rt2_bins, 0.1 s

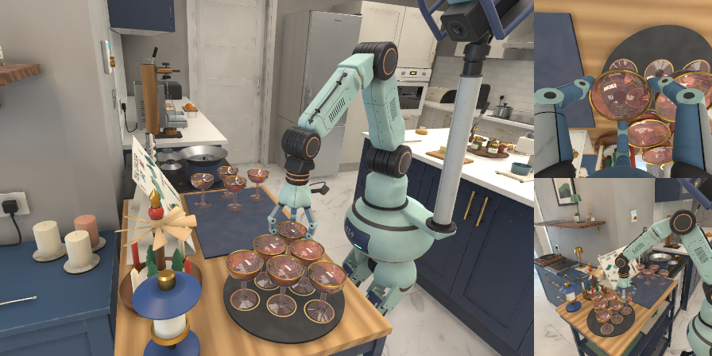R 429 159 123, 1 0 -100, 49 87 1, 78, tips 0 -51 146, 39 23 146, -39 22 147. Base. Camera 792 816 585, -36 -85 -38, -93 37 6

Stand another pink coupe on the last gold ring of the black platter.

0 128 128 128 128 128 128 112 128 125 128 131 129 128 125 129 128 128 128 128
